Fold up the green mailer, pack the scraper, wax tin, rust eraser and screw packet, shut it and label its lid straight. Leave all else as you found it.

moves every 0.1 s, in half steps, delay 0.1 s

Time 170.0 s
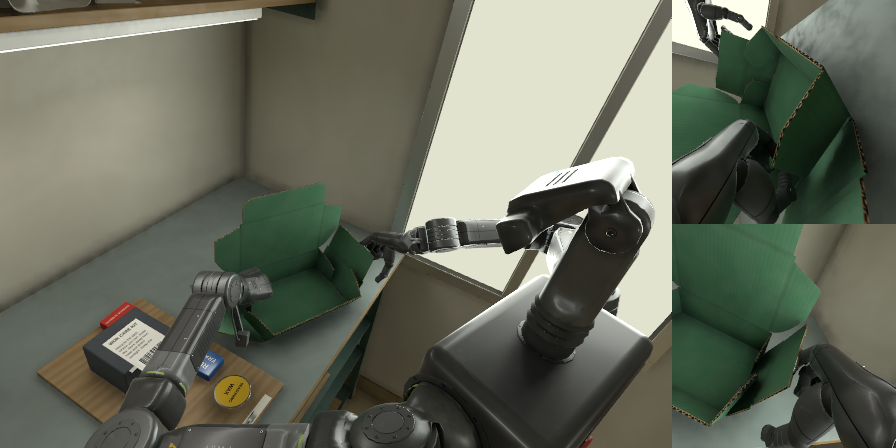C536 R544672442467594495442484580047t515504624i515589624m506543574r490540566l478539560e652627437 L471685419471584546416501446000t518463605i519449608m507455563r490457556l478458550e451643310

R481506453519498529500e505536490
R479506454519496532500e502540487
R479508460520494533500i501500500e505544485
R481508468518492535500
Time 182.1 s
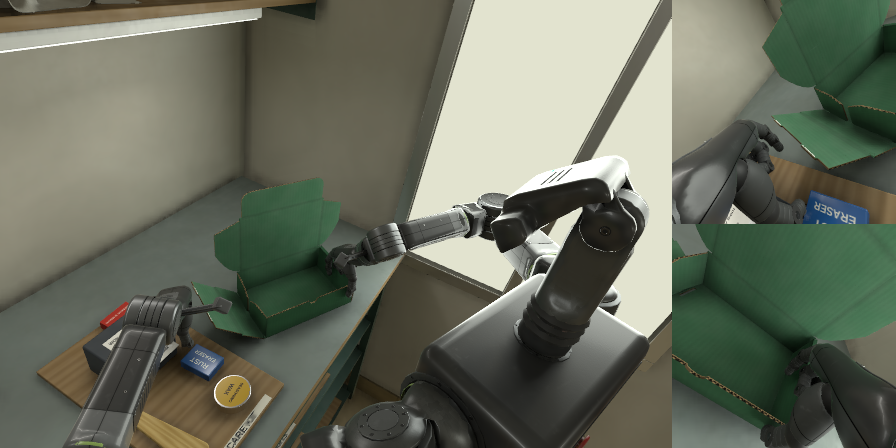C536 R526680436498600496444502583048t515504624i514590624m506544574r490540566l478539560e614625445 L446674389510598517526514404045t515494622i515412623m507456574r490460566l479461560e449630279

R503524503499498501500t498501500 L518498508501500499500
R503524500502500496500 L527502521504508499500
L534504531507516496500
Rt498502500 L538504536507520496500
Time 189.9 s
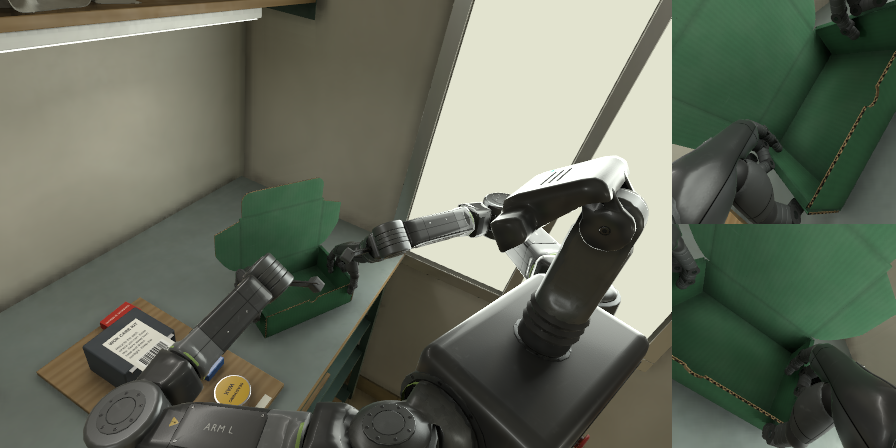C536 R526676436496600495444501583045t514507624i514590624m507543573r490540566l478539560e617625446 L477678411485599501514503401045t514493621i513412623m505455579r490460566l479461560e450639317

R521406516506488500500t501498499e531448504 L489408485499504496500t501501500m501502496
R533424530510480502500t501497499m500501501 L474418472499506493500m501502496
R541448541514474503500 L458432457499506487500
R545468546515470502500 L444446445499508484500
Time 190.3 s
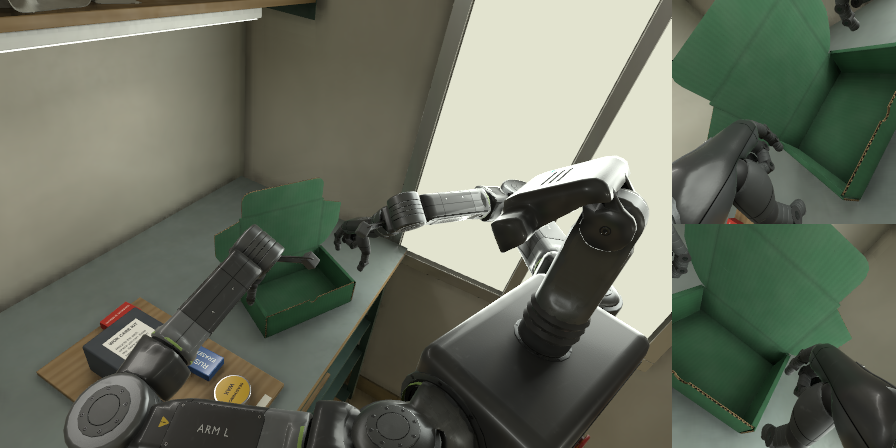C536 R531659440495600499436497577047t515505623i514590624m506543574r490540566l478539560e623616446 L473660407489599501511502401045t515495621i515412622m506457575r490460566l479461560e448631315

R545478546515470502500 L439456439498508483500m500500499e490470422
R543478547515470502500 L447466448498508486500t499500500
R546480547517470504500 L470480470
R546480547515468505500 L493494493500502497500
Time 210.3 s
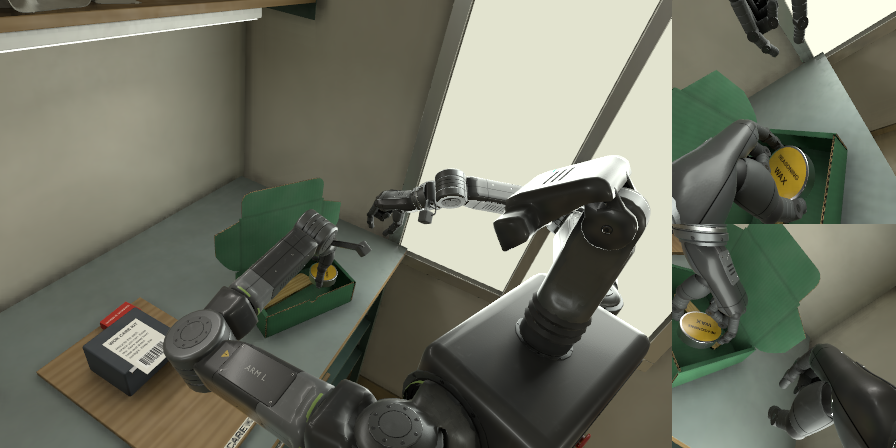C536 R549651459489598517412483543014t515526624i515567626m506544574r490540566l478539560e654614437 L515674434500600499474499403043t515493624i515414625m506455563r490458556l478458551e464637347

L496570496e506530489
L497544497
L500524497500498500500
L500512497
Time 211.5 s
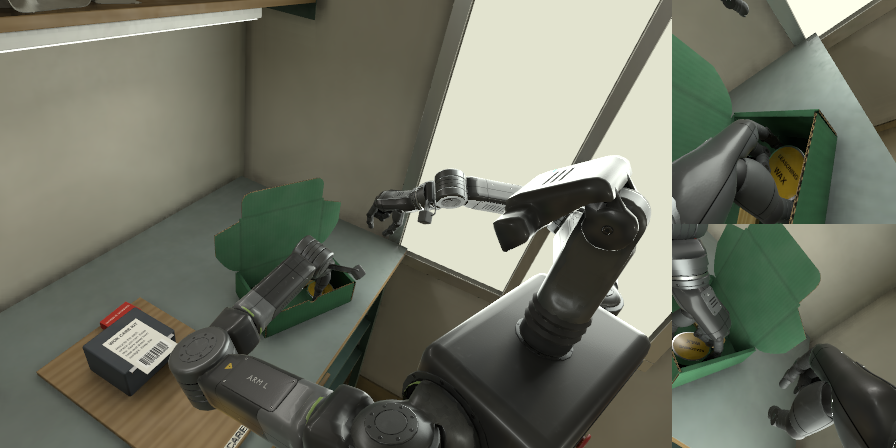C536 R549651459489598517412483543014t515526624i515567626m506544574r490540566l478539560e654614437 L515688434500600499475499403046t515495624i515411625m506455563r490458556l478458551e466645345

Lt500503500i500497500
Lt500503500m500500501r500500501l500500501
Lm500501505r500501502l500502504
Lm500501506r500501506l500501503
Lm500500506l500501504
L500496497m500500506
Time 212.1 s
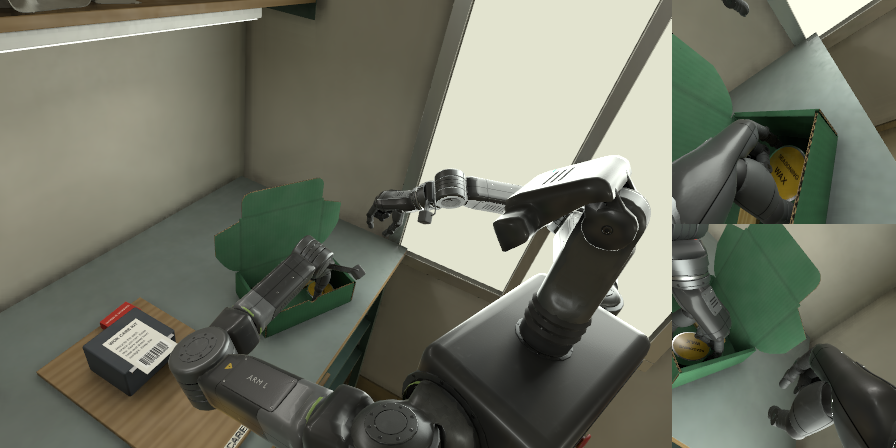C536 R549651459489598517412483543014t515526624i515567626m506544574r490540566l478539560e654614437 L515688434500600500475500403051t515498624i515408625m506456568r490460560l478459554e466645345

L500494497m500500505r500500502l501502504
L500486497r500500502
L500474497m500500502r500500502l501501503
L500454497r500500502
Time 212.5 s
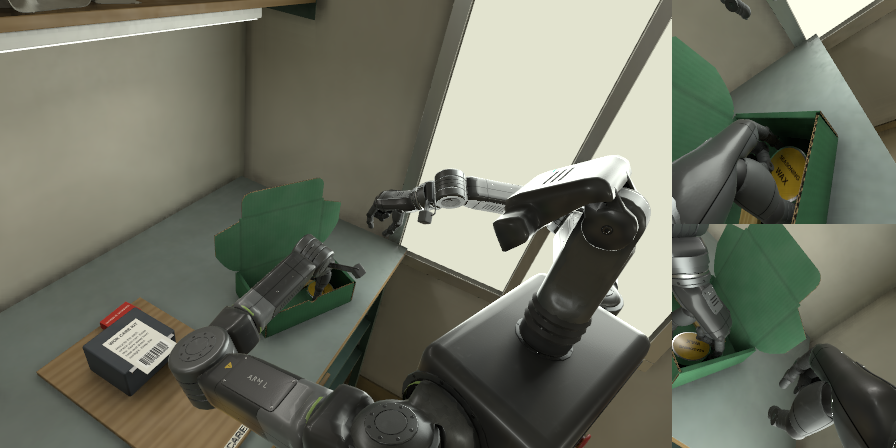C536 R549651459489598517412483543014t515526624i515567626m506544574r490540566l478539560e654614437 L515686434500600500475500403051t515498624i515408625m506456573r490460564l479461558e466644345

L496434496r500500502
L488414487
L473410471500502500500
L450436446500506500500
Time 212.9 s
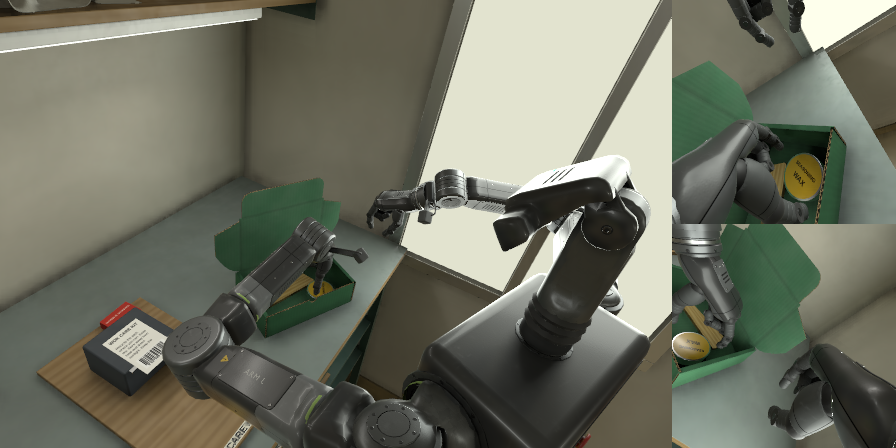C536 R549651459489598517412483543014t515526624i515567626m506544574r490540566l478539560e654614437 L514673433500600500475500403051t515498624i515408625m506456574r490460566l479461559e464639346

L429470426500508500500e449482422
L417494416500508500500e449490403
L416498414500508500500
L416500414499508499500
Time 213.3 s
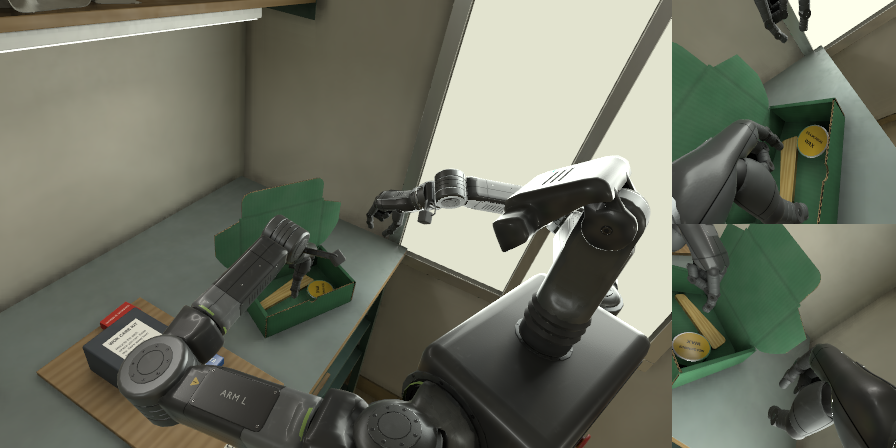C536 R548651459489598517412483543014t515526624i515567626m506544574r490540566l478539560e654614438 L499667420499600500470500405051t515498624i515408625m506456574r490460566l479461559e455634332

L416498414499508499500
L414498413500508500500
L416498412500508500500
L416498414500508500500
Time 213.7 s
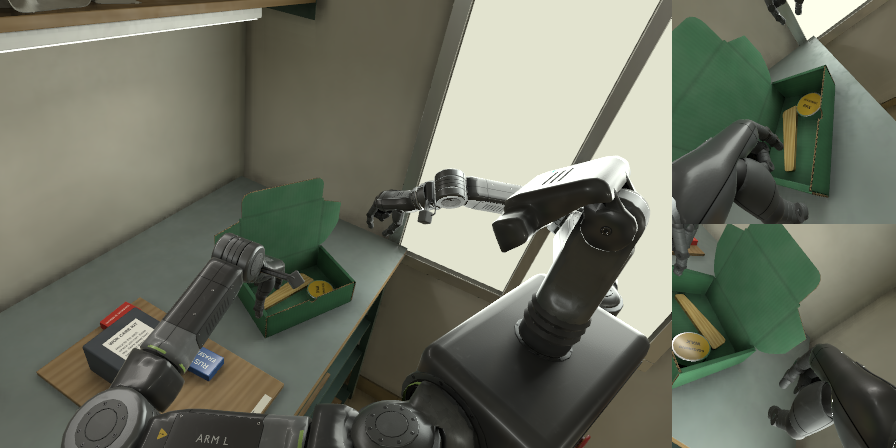C536 R548651459489598517412482543014t515526624i515567626m506544574r490540566l478539560e654614437 L482667403500600501465501406051t515498624i515408625m506456574r490460566l479461559e448633311

L416498414499506499500
L417498416497506500500e502478411
L420504416497508500500e506474415
L428520428500508500500
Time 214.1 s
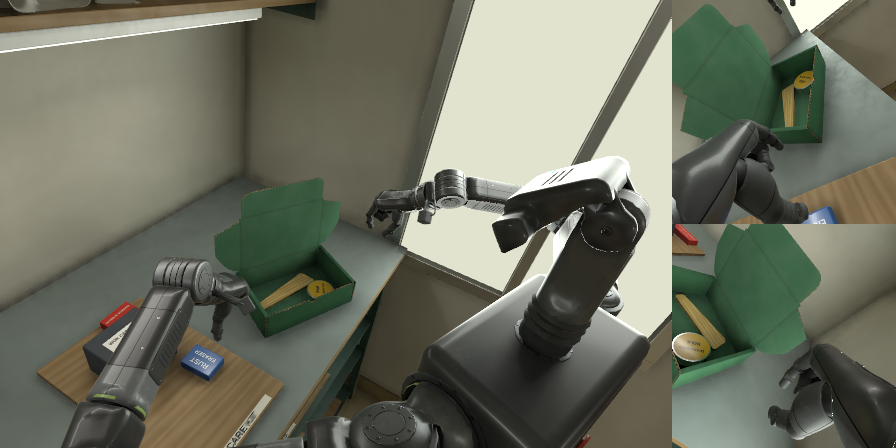C536 R548651459489598517412483543014t515526624i515567626m506544574r490540566l478539560e654614437 L465667387500600500460500408051t515498624i515408625m506456574r490460566l479461559e447630292

L442538440500506500500
L466532463
L485514484
hold
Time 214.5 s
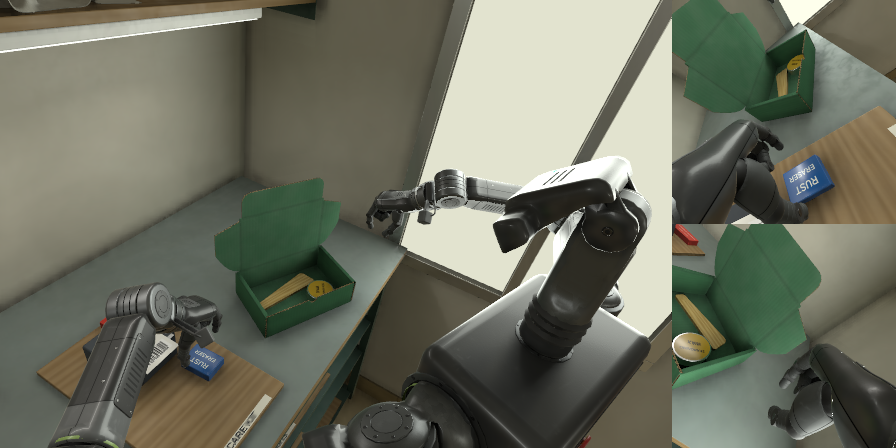C536 R548651458489598517412483543014t515526624i515567626m506544574r490540566l478539560e654614437 L454673377500600500457500410051t515498624i515408625m506456574r490460566l479461559e448628280

hold
hold
L503518500t500494500i500506500
L503538500500502500500t500489500i500512500
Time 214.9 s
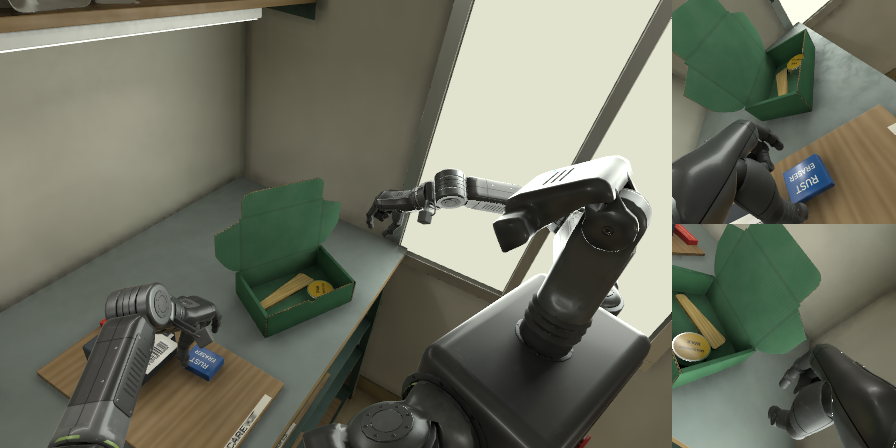C536 R548651459489598517412483543014t515526624i515567626m506544574r490540566l478539560e654614437 L454673377500600500457500410051t515498624i515409625m506456574r490460566l479461559e448628280

L503552497t500488500i500512500
L501548499t500489500i501512500
L501538499t500490500i501505500
L500528500i500505500
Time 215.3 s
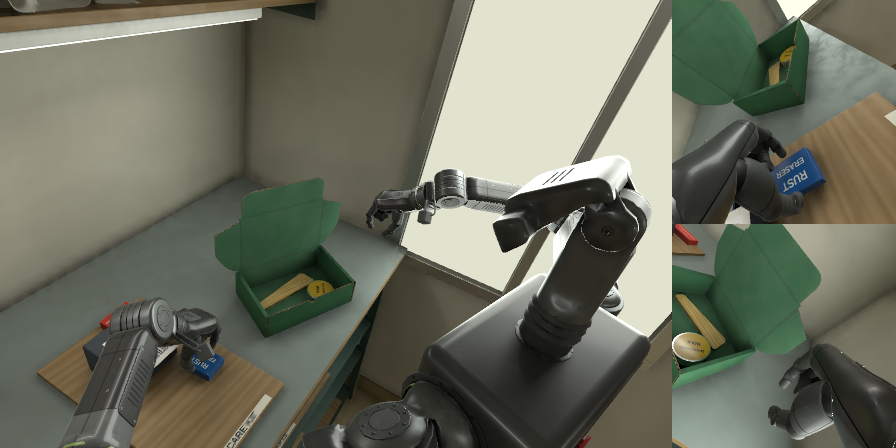C536 R548651459489598517412483543014t515526624i515567626m506544574r490540566l478539560e654614437 L454683377500600500456500410030t515485624i515424625m506456574r490460566l479461559e449631280

L500518497t500499500
L501510499t501494499i501510499m500500498r500500498l500500498
L501498499t501493499i501511499m500500497r500500497
L501488499t501489498i502513498m500500497l501500497
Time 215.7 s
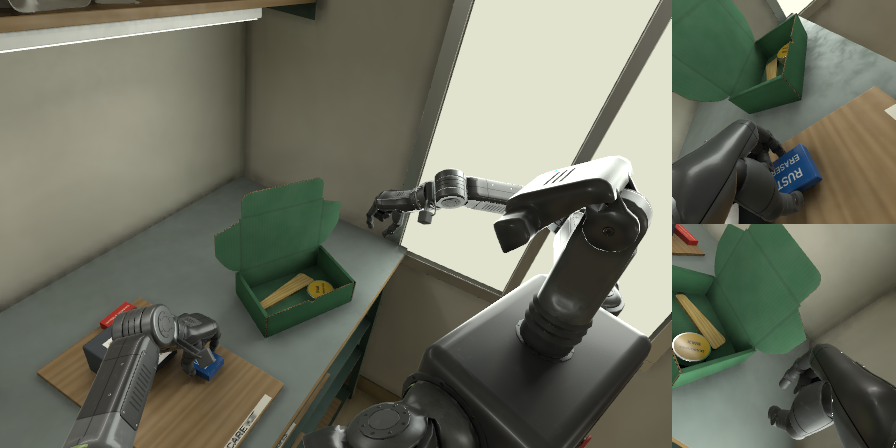C536 R548651458489598517412483543014t515526624i515567626m506544574r490540566l478539560e654614437 L454685377500600500456500410029t515485624i515424625m506456573r490460565l479461558e449632280

L501474499t501487498i501513498m500500497r500500497
L500456500t501485498i502514497m500500497r500500497l501499498
L500444500t501485498i501515497m500500497l500500498
L500440500t501484498i502516497m500500497r500500497l500500498
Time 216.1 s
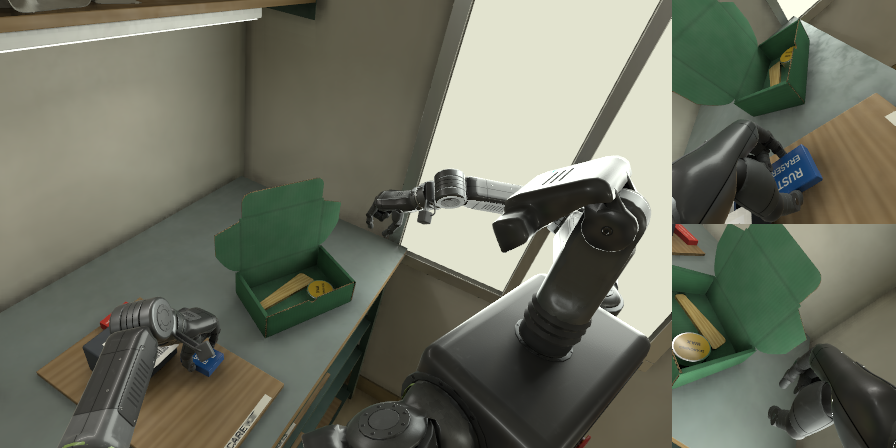C536 R548651459489598517412483543014t515526624i515567626m506544574r490540566l478539560e654614437 L454680377500600500456500410028t515484624i515426625m506456569r490460561l479460556e449631280

L501458499t501482497i502517496m500500497l500500498
L501480499
Li502518496m500500497r499499498l500499498
hold
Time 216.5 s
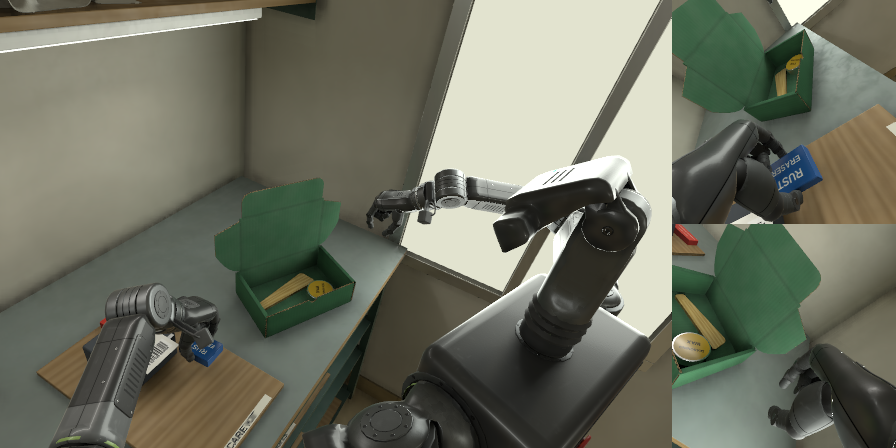C536 R548651459489598517412483543014t515526624i515567626m506544574r490540566l478539560e654614437 L454673377500600500456500410027t515484624i516426625m507456566r491460559l479460553e448629280

hold
L506470503m500499498r500499499l500499499
L512444510
L537440537e489490538
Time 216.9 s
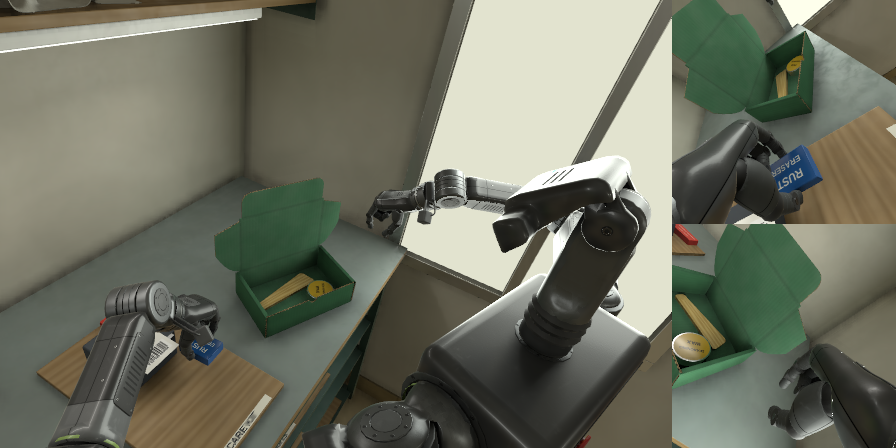C536 R548651459489598517412483543014t515526624i515567626m506544574r490540566l478539560e654614437 L455670377500600500457500410028t515484624i516426625m507455563r490459557l478459552e448628280

L562462565r500499499l500499499e486500565
L580482584
L584492588
L586498587
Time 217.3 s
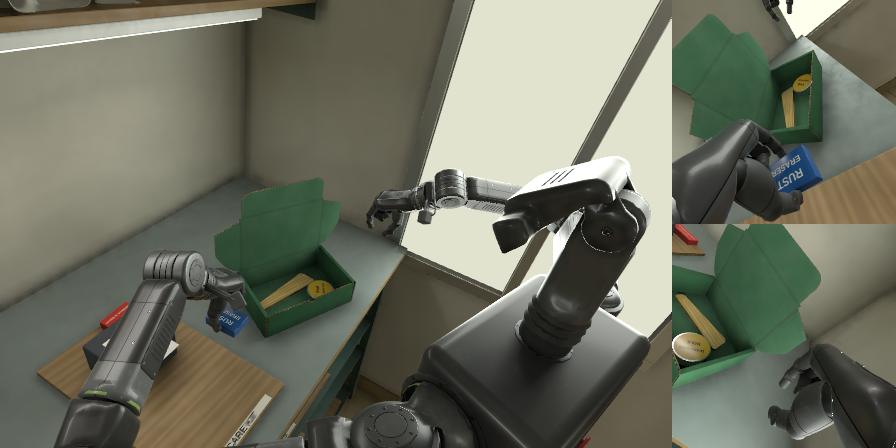C536 R548651459489598517412483543014t515526624i515567626m506544574r490540566l478539560e654614437 L467664390500600500456500410028t515484624i516426625m507455562r490458556l478458551e446628292

L584498586
L586496587
L586496587
L586498587e524502606
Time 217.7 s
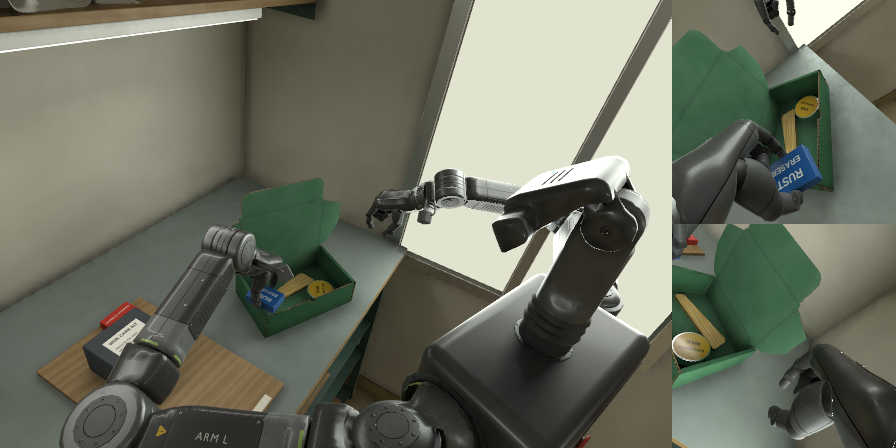C536 R548651459489598517412483543014t515526624i515567626m506544574r490540566l478539560e654614438 L485664407500600499456500410028t515484624i516426625m507455562r490458556l478458551e448632312

L586498587501502501500e531498605
L584496586e538496603
L583498584e545500600
L577516578501500499500e549506588
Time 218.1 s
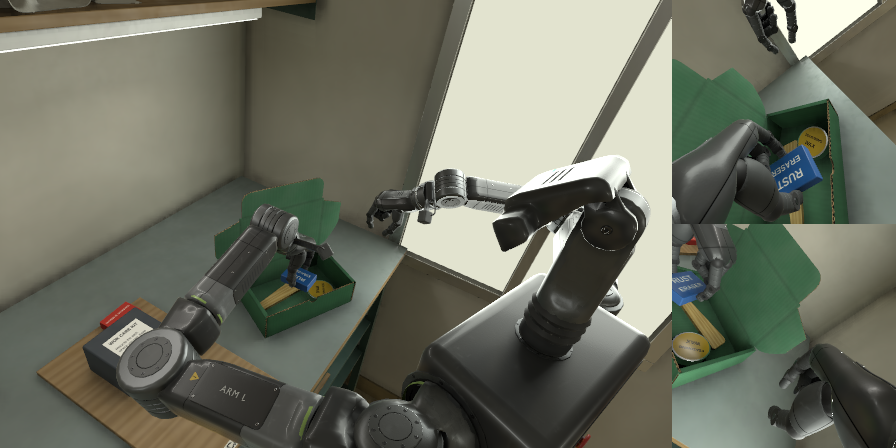C536 R548651459489598517412483543014t515526624i515567626m506544574r490540566l478539560e654614437 L502664424500600499456499410028t515484624i516426625m507455562r490458556l478458551e455632333

L567536566
L539564540
L516580515
L500572500
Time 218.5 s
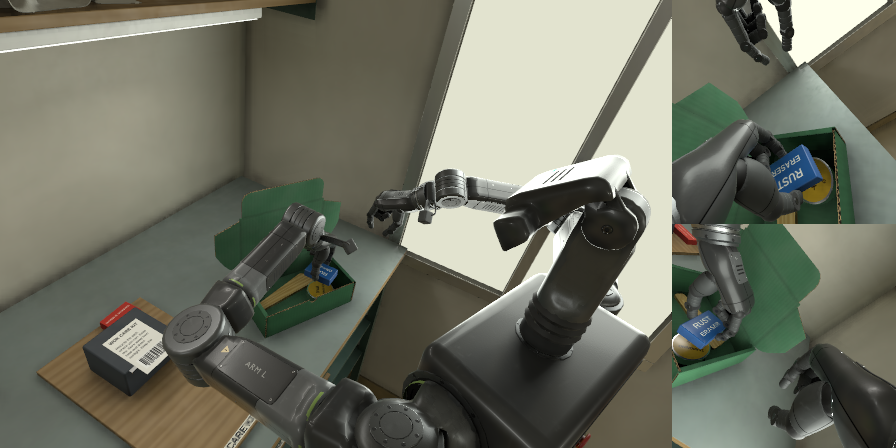C536 R549651459489598517412483543014t515526624i515567626m506544574r490540566l478539560e654614437 L514673436500600499455499411028t515484624i516426625m507455562r490458556l478458551e464634348

L499546496
L499522496t502482497i501517496r500499500
L500512497
hold
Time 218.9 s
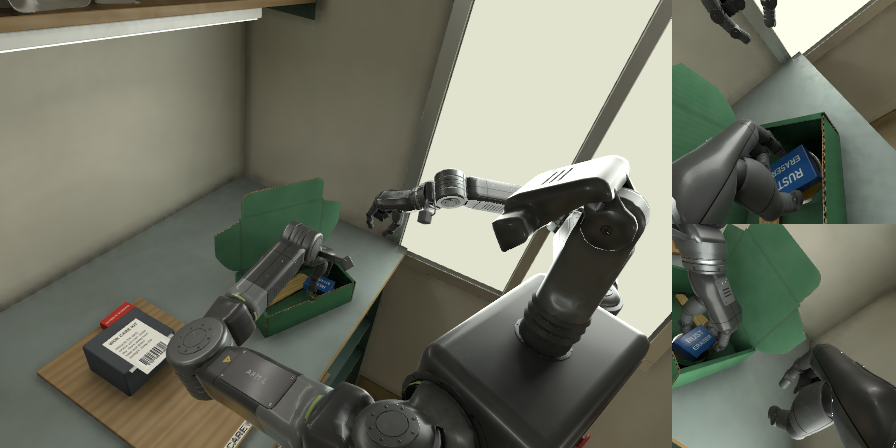C536 R548651459489598517412483543014t515526624i515567626m506544574r490540566l478539560e654614437 L514682436500600500455500410028t515484624i515426625m507455562r490457556l478458551e465640346

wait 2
Lt501491499i501509499
Lt499500500i500501500
Lt500501500i500499500
Lt500501500i500499500
Lt500501500i500499500
Lt500502500i500498500
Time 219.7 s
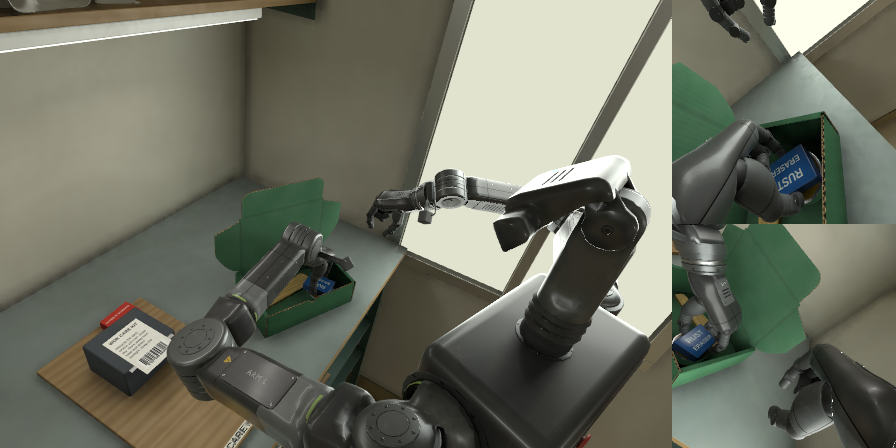C536 R549651459489598517412483543014t515526624i515567626m506544574r490540566l478539560e654614437 L514682436500600500455500410032t515487624i514424625m507455562r490457556l478458551e465641346

Lt500508500i500490500m500501504r500502503l500502503
Lt500513500i501483500m500501506r500503504l500501503
Lt500516500i501482500m500500506r500502507l501502506
L500496497t500516499i501484499m500500506l501500504
Lt500510499m500500505r500501503l500500503
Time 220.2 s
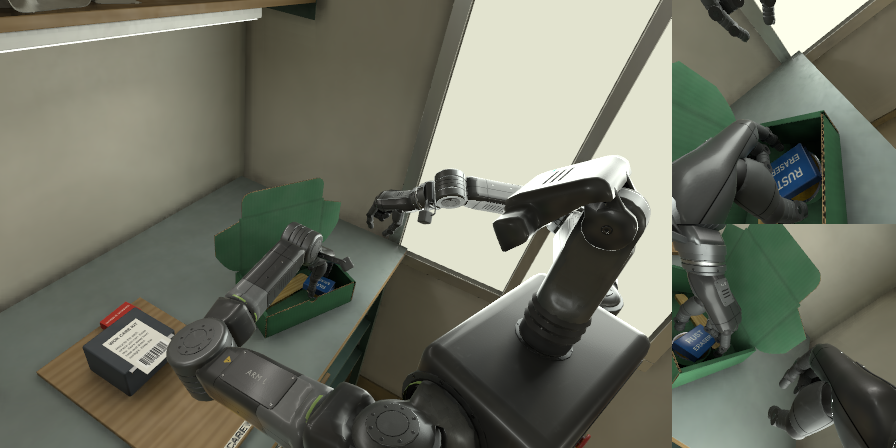C536 R549651459489598517412483543014t515526624i515567626m506544574r490540566l478539560e654614437 L514682436500600500456500410052t515499625i515407626m507456568r490460560l478460554e465641346

Lm500501504r500500502l500500502
Lr500500502
Lm500500501r500500502
Lm500500501l500500501
Lr500500501
hold
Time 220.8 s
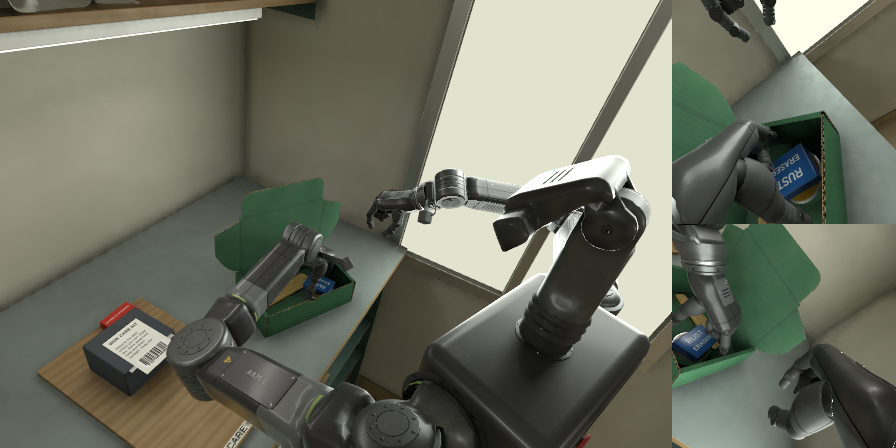C536 R549651459489598517412483543014t515526624i515567626m506544574r490540566l478539560e654614437 L514682436500600500456500410067t515509624i515398625m506457574r490460566l478460559e465641346

Ll501501501
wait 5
L500496497
L500490497
L500482497
L499464499
L499444499
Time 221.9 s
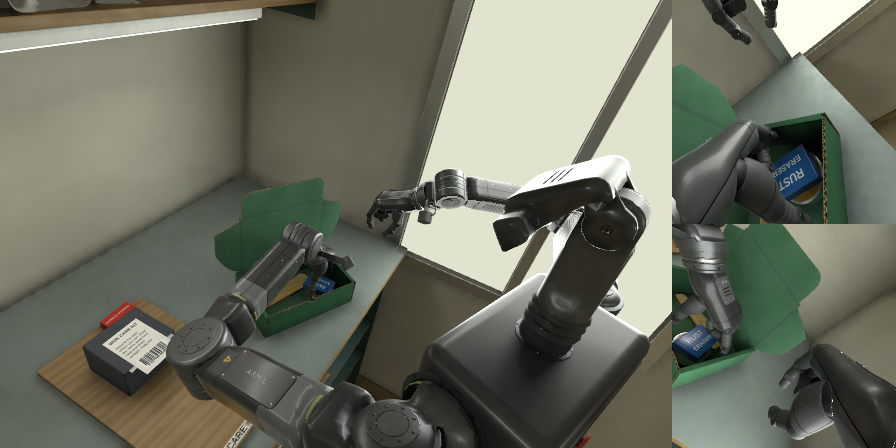C536 R549651459489598517412483543014t515526624i515567626m506544574r490540566l478539560e654614437 L514681436500600500456500410067t515509624i515398625m506457574r490460566l479461560e465640346

L488426490501500501500
L470418476
L444434459501500504500e463462460
L423462443503500506500e456474437
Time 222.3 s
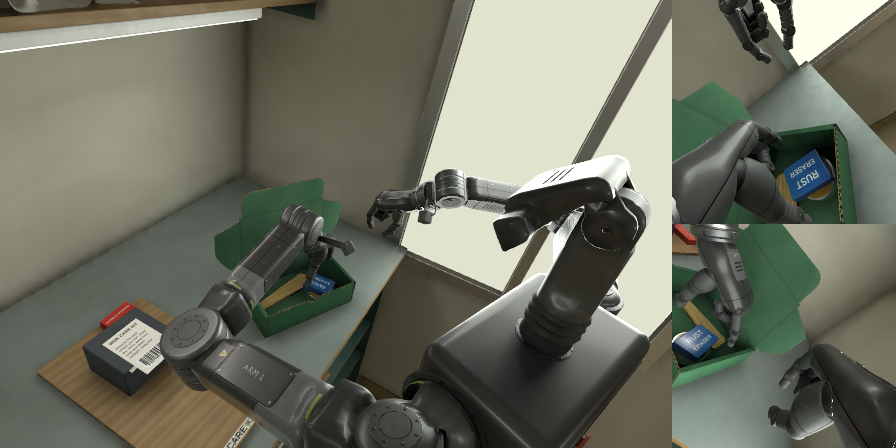C536 R549651459489598517412483543014t515526624i515567626m506544574r490540566l478539560e654614437 L511668435499600500456500410067t515509624i515398625m506457574r490460566l479461560e463634346

L408490433502500509500
L402500430504500507500
L402498432504500507500
L402498432504500507500
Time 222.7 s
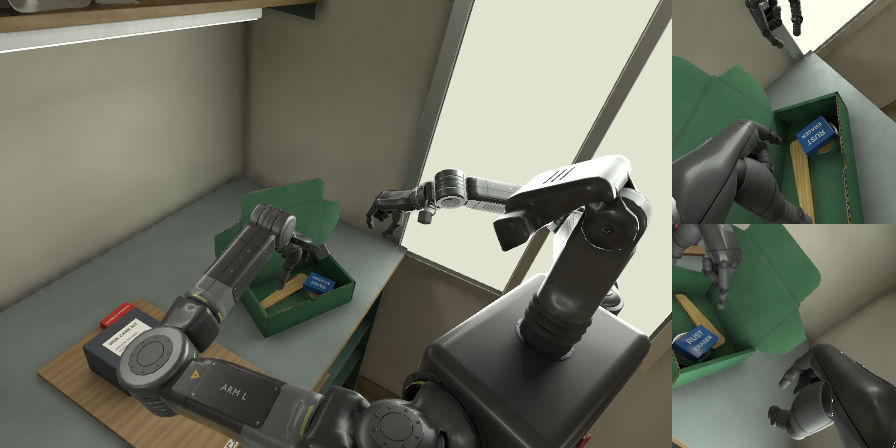C536 R548651459489598517412483543014t515526624i515567626m506544574r490540566l478539560e654614437 L494664423495600503456500410067t515509624i515398625m506457574r490460566l479461560e454631331

L405500432501500507500
L401498434501498507500
L398498439502498509500e485486422
L395498448502500509500
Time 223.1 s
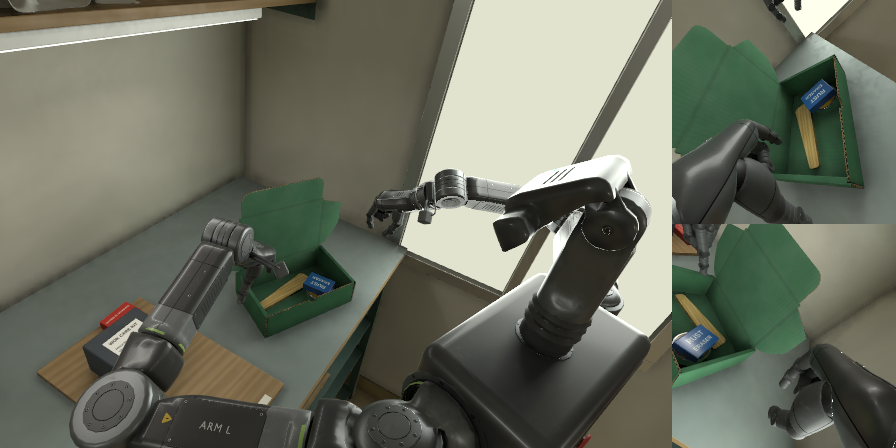C536 R548651459489598517412483543014t515526624i515567626m506544574r490540566l478539560e654614437 L474664411490599505456500410067t515509624i515398625m506457574r490460566l479461560e448631314

L391498459502500509500
L389498469504500507500
L385500476504498507500
L385498484502500509500
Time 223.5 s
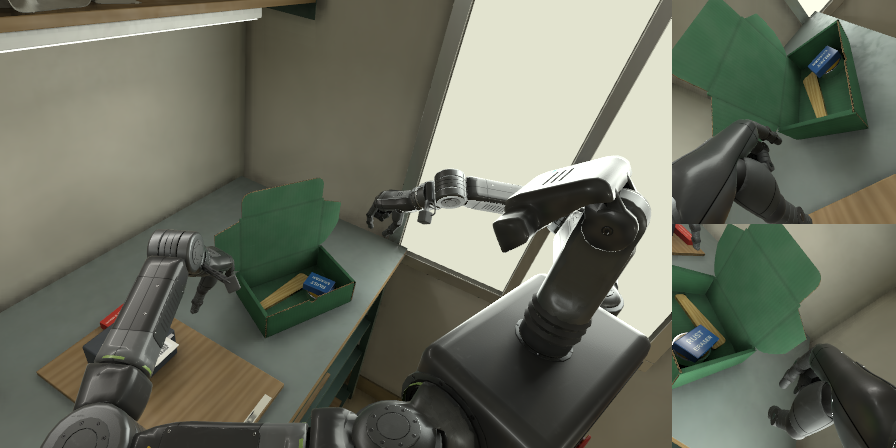C536 R548651459489598517412483543014t515526624i515567626m506544574r490540566l478539560e654614437 L452664403484598508456500410067t515509624i515398625m506457574r490460566l479461560e446629303

L386498488502500509500
L386498491504500510500
L384500490504498510500
L384500490504498510500e499490528
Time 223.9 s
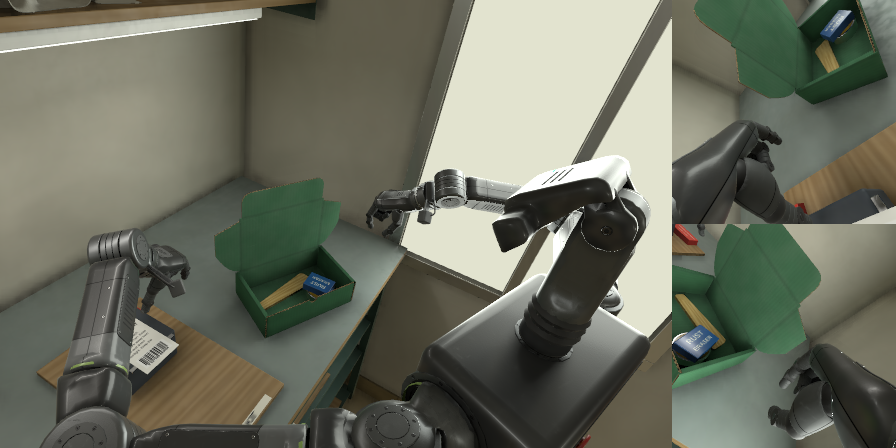C536 R548651459489598517412483543014t515526624i515567626m506544574r490540566l478539560e654614437 L428664402480597510456500410067t515509624i515398625m506457574r490460566l479461560e446629304

L398518490504500507500
L421552491503500506500
L455562495501500504500
L480538499
